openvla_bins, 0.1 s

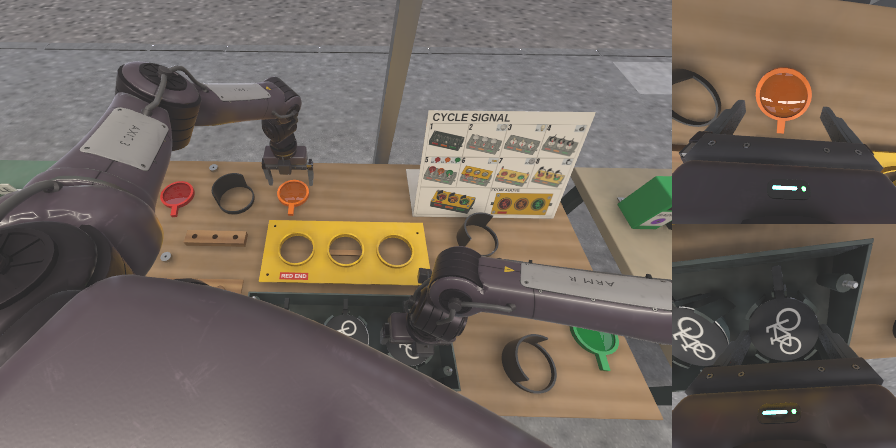R 156 245 624, 0 53 85, 100 2 -2, 99. L -135 -129 878, 0 53 85, 100 1 -1, 110. Base. Camera 743, 0 -53 -85

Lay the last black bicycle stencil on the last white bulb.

128 128 128 128 128 128 254 128 128 128 128 128 128 254 128 128 128
